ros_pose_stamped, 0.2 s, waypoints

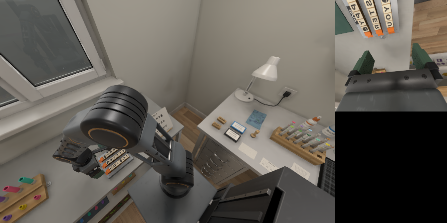R 357 250 155, 1 0 -100, -100 0 -1, 94. Base. Camera -3 113 742, 48 -45 -75, -69 -73 0
pose: {position: {x: 0.3573, y: 0.2504, z: 0.1550}, orientation: {x: -0.708, y: 0.707, z: -0.002, w: 0.002}}
gripper: {position: 0.0936}
base: {forward: 0.0000, left: 0.0000, turn_left: 0.000}

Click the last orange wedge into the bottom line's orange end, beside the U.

finished: true
